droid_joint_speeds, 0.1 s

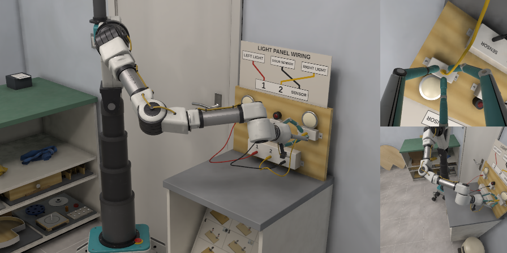R joints 28 53 -19 77 112 -46 -153, 734 -397 191, 73 60 -32, -64 77 0, 22, tips 0 -17 200, 15 9 199, -15 9 199. Torso joints 500. Base. Camera 101 -2185 927, 10 93 -35, 99 -11 0

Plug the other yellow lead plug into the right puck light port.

[0.00, 0.00, 0.00, 0.00, 0.00, 0.00, 0.00, 0.94, 0.000, 0.000, 0.000, 0.000, 0.000, 0.000, 0.000, 0.000, 0.000, 0.000, 0.000, 0.000, 0.00]
